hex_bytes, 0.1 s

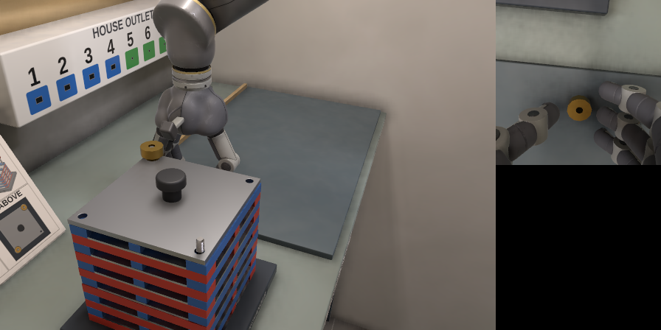R -76 411 636, 0 100 0, -95 0 32, 41, tips 0 -33 176, 30 31 178, 0 31 178, -30 30 178. Base. Camera 462, 2 51 86, 100 -4 0

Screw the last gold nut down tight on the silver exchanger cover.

803802839800800800DB08007E280080082B80080083680080082D800800800800
